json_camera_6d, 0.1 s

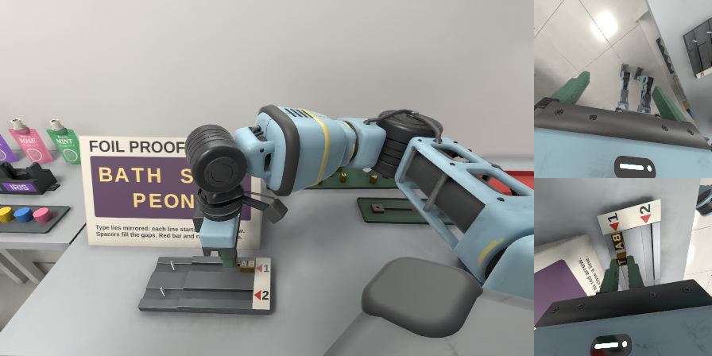R -68 140 447, 0 80 60, -3 60 -80, 16. L -317 135 60, 0 79 61, 76 -39 51, 110. Base. Head -40 38. Camera 1250, 0 -79 -61
{"right": {"position": [-0.068, 0.140, 0.447], "rotation": [1.000, 0.016, -0.021, -0.027, 0.603, -0.797], "gripper": 0.016}, "left": {"position": [-0.317, 0.135, 0.060], "rotation": [-0.646, -0.463, 0.607, 0.763, -0.395, 0.511], "gripper": 0.110}, "base": [0.000, 0.000, 0.000], "head": [-0.701, 0.660]}

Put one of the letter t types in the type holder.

{"right": {"position": [-0.068, 0.142, 0.449], "rotation": [1.000, 0.018, -0.023, -0.029, 0.603, -0.797], "gripper": 0.000}, "left": {"position": [-0.317, 0.135, 0.060], "rotation": [-0.646, -0.462, 0.607, 0.763, -0.395, 0.511], "gripper": 0.110}, "base": [0.000, 0.000, 0.000], "head": [-0.699, 0.659]}
